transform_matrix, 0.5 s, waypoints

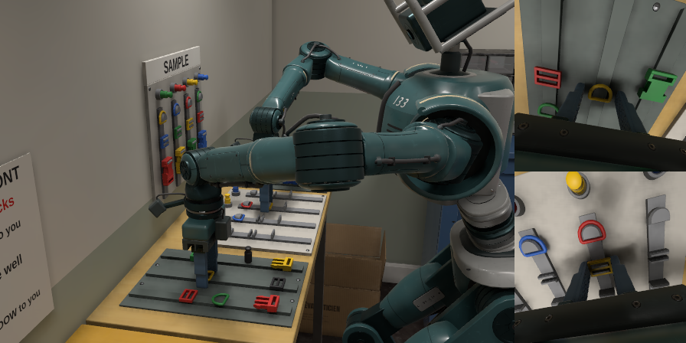R 414 -39 18, 0 0 -100, 0 -100 0, 32. L 454 306 15, 0 0 -100, 0 -100 0, 47. Base. Camera 170 1119 503, 21 -92 -32, -98 -22 -1
right matrix: 1.000 0.005 0.000 0.414 0.005 -1.000 -0.003 -0.039 0.000 0.003 -1.000 0.018; gripper: 0.032
left matrix: 1.000 0.000 -0.003 0.454 0.000 -1.000 0.002 0.306 -0.003 -0.002 -1.000 0.015; gripper: 0.047
base: 0.000 0.000 0.000

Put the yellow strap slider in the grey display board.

right matrix: 1.000 0.005 0.000 0.414 0.005 -1.000 -0.003 -0.039 0.000 0.003 -1.000 0.017; gripper: 0.045
left matrix: 1.000 0.001 -0.002 0.454 0.001 -1.000 0.001 0.306 -0.002 -0.001 -1.000 0.015; gripper: 0.023
